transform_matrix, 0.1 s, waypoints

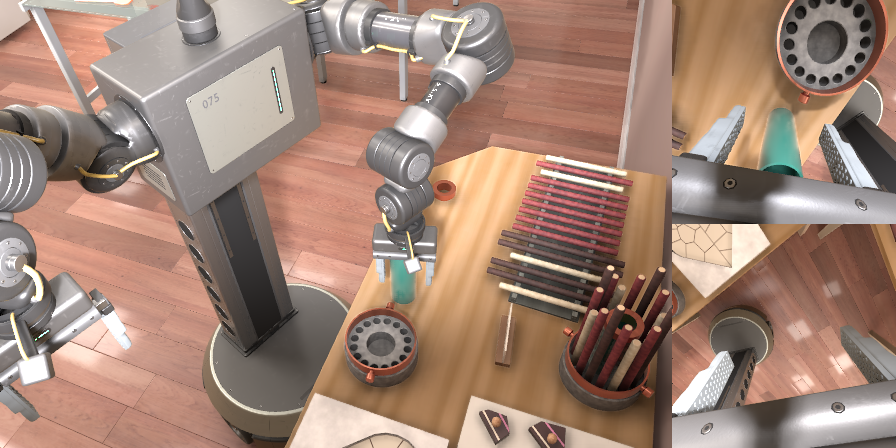R 420 -479 1249, 0 0 -100, 0 -100 0, 110. L 471 47 951, 1 -1 -100, -82 -58 0, 77. Base. Camera 901 -459 1813, -53 44 -73, 71 70 -10
right matrix: 1.000 -0.001 -0.001 0.420 -0.001 -1.000 0.000 -0.479 -0.001 0.000 -1.000 1.249; gripper: 0.110
left matrix: 0.579 -0.815 0.006 0.471 -0.815 -0.579 -0.012 0.047 0.014 0.002 -1.000 0.951; gripper: 0.077
base: 0.000 0.000 0.000

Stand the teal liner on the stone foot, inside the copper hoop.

right matrix: 1.000 -0.001 0.000 0.420 -0.001 -1.000 0.000 -0.480 0.000 0.000 -1.000 1.248
left matrix: 0.576 -0.817 0.004 0.434 -0.817 -0.576 -0.005 0.083 0.007 0.000 -1.000 0.986
base: 0.001 0.000 0.000
